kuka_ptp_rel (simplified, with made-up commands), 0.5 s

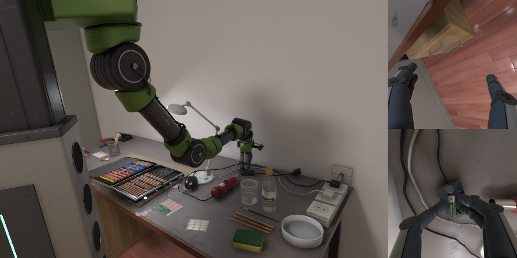R joints 56 29 68 8 -60 166, 437 -724 708, -4 4 -100, -72 69 5, 24, tips 0 -21 145, 12 20 146, -12 20 146. L joints 5 30 63 -1 -104 -5, 689 273 690, 48 0 -88, -88 0 -48, 126, tips 0 75 145, 12 -74 147, -12 -74 147. Torso joints 504. Camera -607 -263 1252, 94 -19 -28, -22 -97 -9

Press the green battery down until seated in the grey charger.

R: PTP_REL {A1 0.03, A2 -0.01, A3 -0.10, A4 0.03, A5 0.11, A6 -0.06}
R: GRIP(11.0)
R: SET_thumb({thumb_x 0.0, thumb_y 9.2, thumb_z -0.6})
R: SET_index({index_x 0.0, index_y -7.5, index_z 0.0})
R: SET_middle({middle_x 0.0, middle_y -6.8, middle_z -0.4})
